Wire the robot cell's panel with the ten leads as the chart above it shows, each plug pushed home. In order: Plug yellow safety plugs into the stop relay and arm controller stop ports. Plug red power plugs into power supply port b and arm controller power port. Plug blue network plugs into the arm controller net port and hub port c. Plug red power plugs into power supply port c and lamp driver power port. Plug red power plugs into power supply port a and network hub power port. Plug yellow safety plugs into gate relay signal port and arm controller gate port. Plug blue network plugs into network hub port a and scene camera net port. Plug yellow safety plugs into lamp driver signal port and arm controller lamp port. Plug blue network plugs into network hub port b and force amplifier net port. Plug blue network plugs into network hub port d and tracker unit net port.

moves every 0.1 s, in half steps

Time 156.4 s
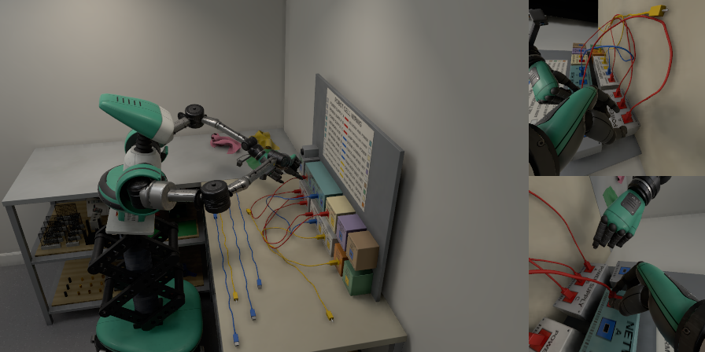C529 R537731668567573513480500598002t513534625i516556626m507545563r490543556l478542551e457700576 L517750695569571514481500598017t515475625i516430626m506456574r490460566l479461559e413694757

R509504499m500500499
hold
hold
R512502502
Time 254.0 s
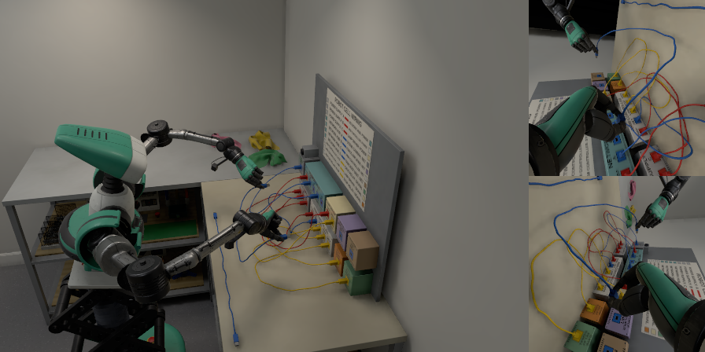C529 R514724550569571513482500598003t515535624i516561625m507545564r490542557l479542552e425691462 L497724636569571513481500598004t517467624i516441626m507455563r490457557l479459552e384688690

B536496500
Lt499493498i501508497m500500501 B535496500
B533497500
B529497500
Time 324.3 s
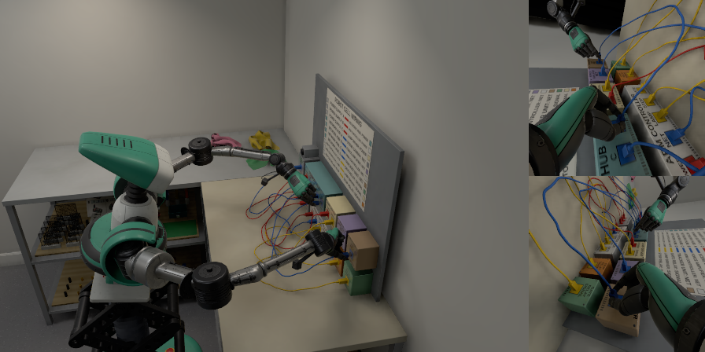C529 R563731535567572515479499598003t515535625i516560625m507545564r490543557l478542552e466697462 L546731614568573509484503599003t516467624i516441626m507456564r490457557l478458552e433696659

L504500501
hold
Rt501509497i501492497
Rt501507498i501493498 Lt500490497
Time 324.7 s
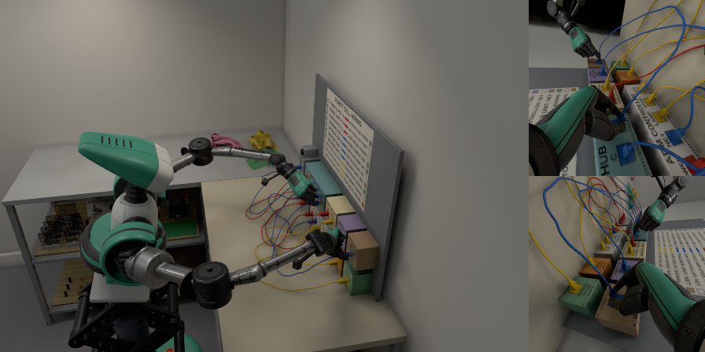C529 R563731535568572515480499598003t515535624i516560625m507545564r490543557l478542552e466697462 L547731614568573509484503599003t516467624i516441626m507456564r490457557l478458552e433696659

Rt502514496i502487496m500500501l501499500 L501500503t501484495i503516495m499500501
R504500499t502516495i503484495 L503502503t502475490i505524489
R508502501t502516494m500500499r500500499l500500499e504492508 L507502504500498500500t503469486i506531484m500499500
R510502501500502500500t502518493i503482493e502492507 L510502503500496500500t504467484i507534482m500499499r500500499
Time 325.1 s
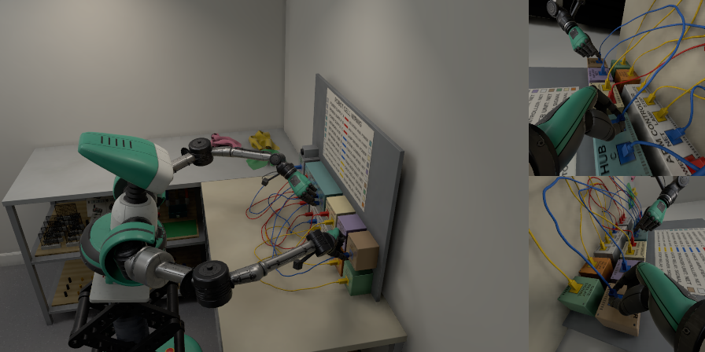C529 R563731535568572515480499598002t516536624i517560625m507545564r490543557l478541551e466696463 L547731614568573509483503599002t515465624i516442626m506455564r490457557l478458552e433696659

Rt502521491i503479491 Lt504465483i507535481l501500499
Rt502524490i504475489 Lm500500499
Rt503528488i505472487 Lm500500499
Rt503531486i506470485
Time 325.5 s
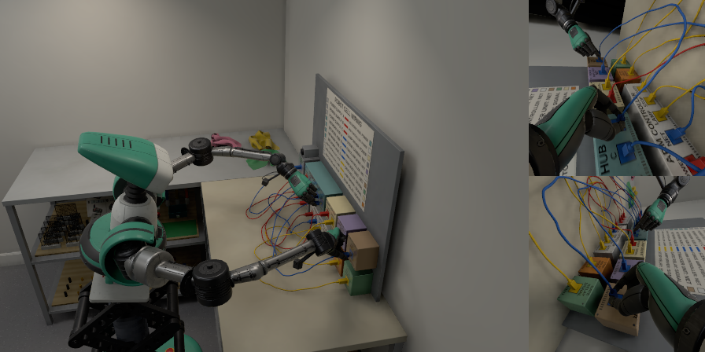C529 R563731535568572515480499598001t515536624i516559625m507545563r490543556l478542551e466696463 L547731614568573510483503598002t516465624i516442626m506455563r490457556l479458551e433696659

R507502498t504534483i507467482
R509502499 L507502504500498500500
R513504498500502500500 L513504506
R520504498 L518506508500496500500
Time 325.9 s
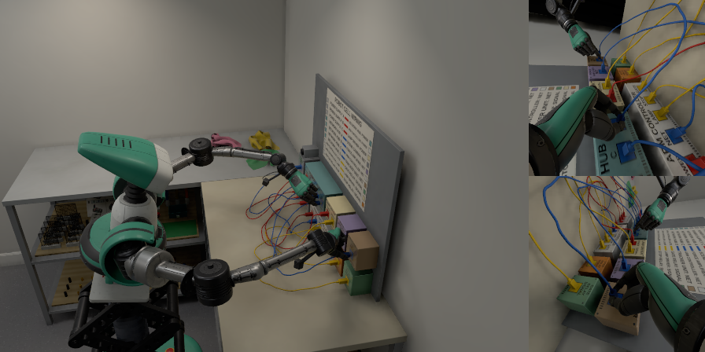C529 R564731535568572514480499598001t515537624i516560625m507545563r490543556l478542551e466696464 L548731615568573510482503598002t515465624i516442626m506455563r490457556l479458551e434696658

R522504497 L520508509
R526506498 L524506512
R530508497 L527508513
R531508495 L527508515
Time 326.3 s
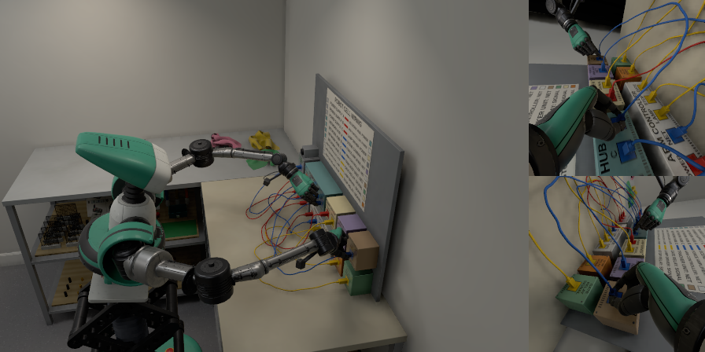C529 R566731535567573515480499598000t516537624i516560625m507545563r490543556l478542551e468697467 L549731615567573510482503598001t516465624i517442626m506455563r490457556l479458551e436697656

R527506496 L525508512t504467483i507536479
R522504497498504499500 L520506509
R521504498 L520508509
R521506498 L520510509
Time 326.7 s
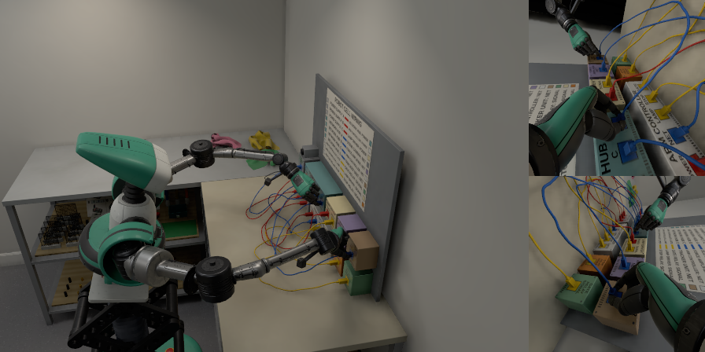C529 R566731535567573514480499598000t517537624i516560625m507545563r490543556l478542551e468696467 L550731615567573510482503598001t517465624i516442626m506455563r490457556l479458551e436697656

R522508497 L520512510
R523510495 L519512512
hold
R523508495 L519510512
R523506495
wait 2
R511504497 L510506507
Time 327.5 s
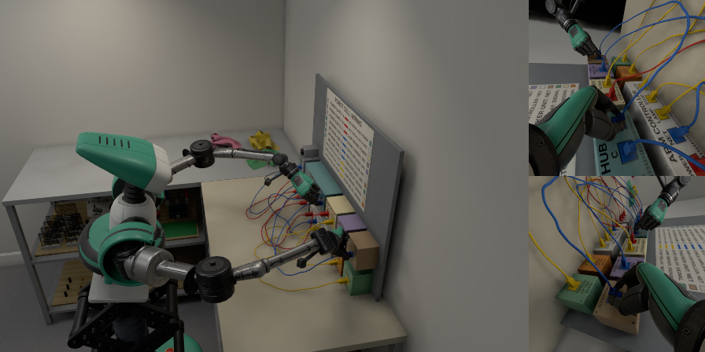C529 R566731535567573514480499598000t517537624i516560625m507545563r490543556l478542551e469697467 L550731615568573510482503598001t517465623i516442626m506455563r490457556l479458551e436697656

R501500498 L501502503e489486509
R494500498 L496500501
R490498497500500500500 L492498499500500500500
R490496497 L492498499
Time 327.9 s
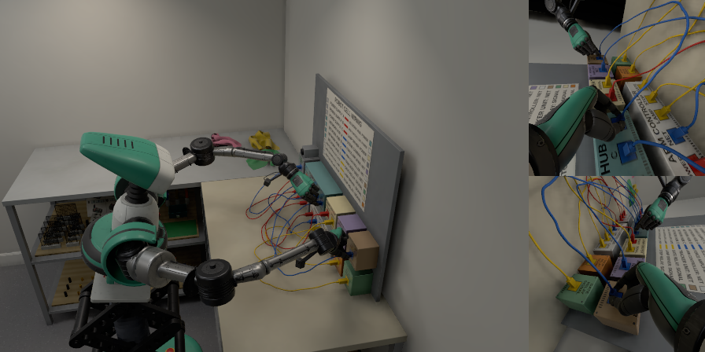C529 R565731535568572514481499598000t515537624i516560625m507545563r490543556l478542551e467696464 L549731615568573511481503598002t515465624i516442626m506455563r490457556l479458551e434695658

hold
Rt505533483i507467483
hold
Rt504526488i505474488 Lt504474489i506528487
R498498499t501509497i501490497 L499498502t501491497i501510497
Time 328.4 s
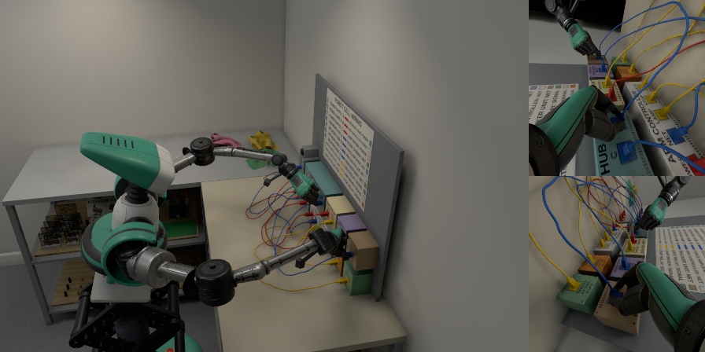C529 R565731535568572514481499598000t515537624i515561625m507545563r490543556l478542551e467696464 L549731615568573511481503598002t515465624i516442626m506455563r490457556l479458551e434695658

R502498501t500499500i500501500 L504498501t500501500i500499500
R504498501t500499500 L504498501t500501500i500499500
R502498501t500498500i500501500 L502500501t500502500i500499500
R492496498t500498500i500501500 L494498500t500502500i500499500
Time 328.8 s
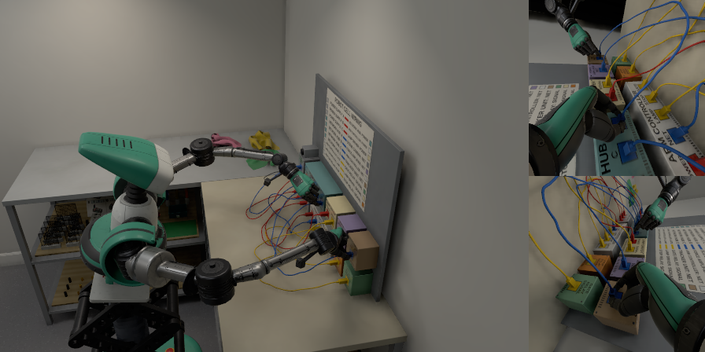C529 R566731535567573514481499598004t515535624i515563626m507545563r490543556l478542551e467696465 L549731615568573511481503598005t515467624i516439626m506455563r490457556l479458551e435695657

R480492496t500493500i500505500m500500502r500499501l500499501 L482492498t500505500i499495499m500500502r500501501l500501501
R465480491t500490500i500509499r500499504l500500503e480484471 L466480495t500509500i499490498m500499504r500501504l501502503
R452470485m499499507l500499503e467480458 L451468497501500498500t500507501m500501505l500502505
R436458476501500498500i500503500m499500506r500499507l501498506e455480444 L433458500503500499500i500495500m500502508r500501507l500501503
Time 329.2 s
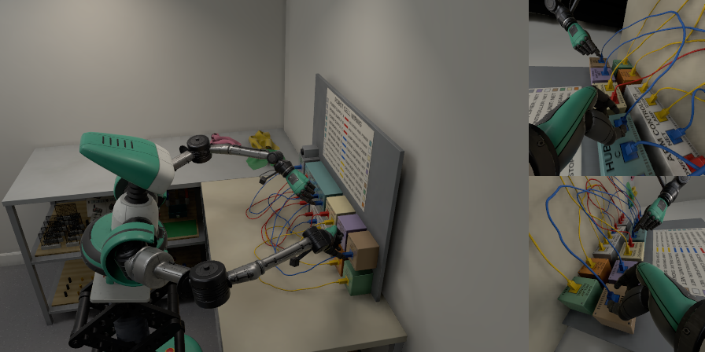C529 R560728533568572514481499598016t515526624i515571625m507544566r490542559l478541553e463694459 L543728614568573511481503598017t515475624i515431625m507455566r490459559l479460554e430693662

R424452468i500499500m499500506r500499505e445486434 L419450504503500499500l500500502
R417448463501500498500m500500505r500499505l500500503e438490438 L414448506503500499500r500501505l500500502
R420450462i500498500m500500502l501500502e438496443 L416448507503500499500i500501500m500500502
R431460466498500499500m500500502e447504454 L427460506m500500502l500500502
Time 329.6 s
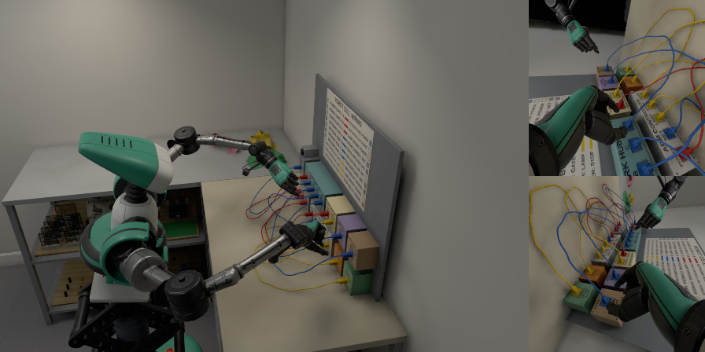C529 R543717526569571514481499598018t515524624i515570625m506544573r490540565l478540558e451691446 L526717615569571513481501598018t515476625i515430625m507457573r490460566l478461557e416687670

R448468473m500500502l501500501e458506466 L444466505502500501500l500500502
R467480483500500500500m500500502l500500501e476502482 L467478504
R485490493m500500501 L484488503
R496498499 Ll501500501
